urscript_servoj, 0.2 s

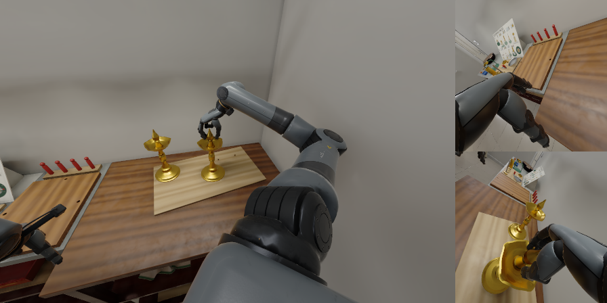R joints -38 76 51 105 99 -73 -22, 406 -582 252, -1 -1 -100, 96 28 -2, 37, tips 17 20 123, 26 74 125, 6 74 125, -13 40 66. L joints 83 40 -75 87 -124 71 -110, 605 -18 160, 0 0 -100, -100 0 0, 96, tips 17 13 122, 29 -106 123, 6 -107 125, -18 -107 121. Torso joints 713. Base. Head -65 38. Camera 86 -79 621, 33 -72 -61, -91 -42 0
servoj([-0.6607, 1.3240, 0.8953, 1.8296, 1.7239, -1.2689, -0.3811]) # right
rq_move(156) # right
set_thumb([0.017, 0.020, 0.123]) # right
set_index([0.026, 0.074, 0.125]) # right
set_middle([0.006, 0.074, 0.125]) # right
set_ring([-0.013, 0.040, 0.066]) # right
servoj([1.4399, 0.7029, -1.3117, 1.5227, -2.1700, 1.2385, -1.9172]) # left
rq_move(0) # left
set_thumb([0.017, 0.013, 0.122]) # left
set_index([0.029, -0.106, 0.123]) # left
set_middle([0.006, -0.107, 0.125]) # left
set_ring([-0.018, -0.107, 0.121]) # left
set_torso([0.713])
set_base([0.000, 0.000, 0.0000])
set_head([-1.1349, 0.6585])

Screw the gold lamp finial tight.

servoj([-0.4630, 1.4312, 0.7457, 1.5758, 1.9887, -1.4882, -0.9077]) # right
rq_move(176) # right
set_thumb([0.017, 0.024, 0.123]) # right
set_index([0.026, 0.069, 0.125]) # right
set_middle([0.006, 0.069, 0.125]) # right
servoj([1.4397, 0.7029, -1.3118, 1.5217, -2.1694, 1.2381, -1.9181]) # left
set_base([0.000, 0.000, -0.0004])
